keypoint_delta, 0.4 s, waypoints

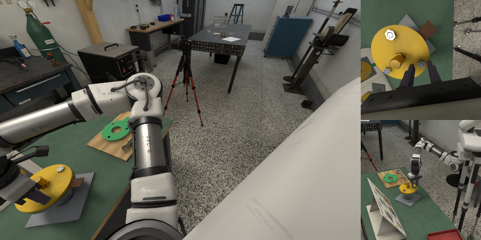R -409 433 134, 0 100 0, 93 0 -37, 32. Base. Camera 575, 0 68 73, 100 0 0

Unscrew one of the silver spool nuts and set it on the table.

R500512500501500500501500500 B500500500
